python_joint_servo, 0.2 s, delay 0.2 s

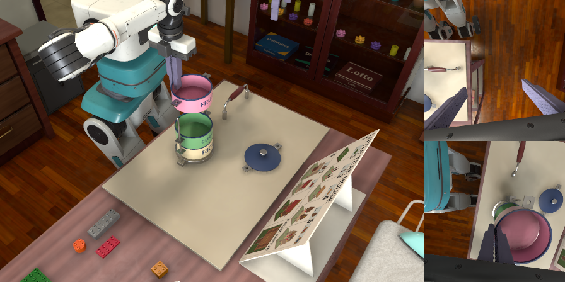R joints 134 45 -101 127 -54 89 -6, 300 -158 269, 0 0 -100, 99 -11 0, 4. L joints 136 57 -116 93 -66 103 -147, 439 350 303, 0 0 -100, 0 100 0, 128. Torso joints 339. Camera 816 -935 1010, -31 61 -73, 89 45 0
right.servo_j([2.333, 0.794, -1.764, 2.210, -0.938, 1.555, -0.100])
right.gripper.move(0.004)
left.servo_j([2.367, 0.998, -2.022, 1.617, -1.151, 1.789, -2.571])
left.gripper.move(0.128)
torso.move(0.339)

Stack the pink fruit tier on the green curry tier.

right.servo_j([2.277, 0.800, -1.831, 2.287, -1.039, 1.462, -0.066])
right.gripper.move(0.000)
left.servo_j([2.367, 1.000, -2.023, 1.620, -1.152, 1.787, -2.571])
torso.move(0.340)
